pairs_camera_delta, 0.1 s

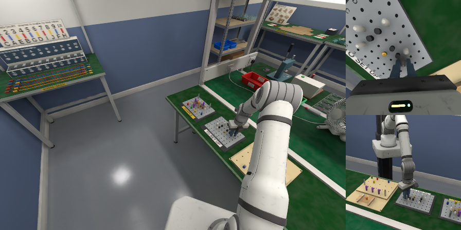R 404 130 944, 0 70 71, 100 -1 1, 16. Base. Camera 1551, 0 -70 -72

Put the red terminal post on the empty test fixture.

position x=+0 y=-6 z=-7 | base forward=+0 left=+0 turn_left=+0.0
